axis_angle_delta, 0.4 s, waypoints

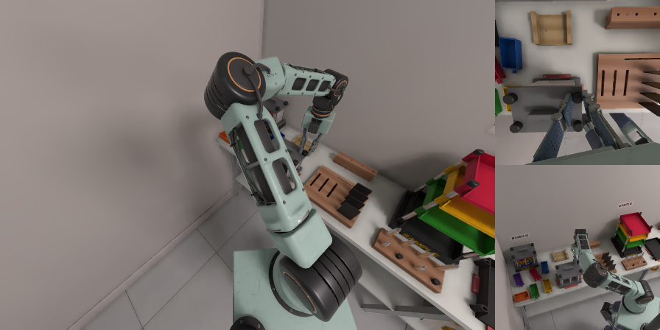R 479 -150 134, 0 -1 -100, -54 -84 1, 22. Base. Camera -4 130 647, 63 -3 -78, -6 -100 0

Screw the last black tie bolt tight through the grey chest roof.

position: 0.0 0.2 0.0; rotation: 0.01 0.01 1.00 47.5; gripper: 3.4
base: 0.0 0.0 0.0
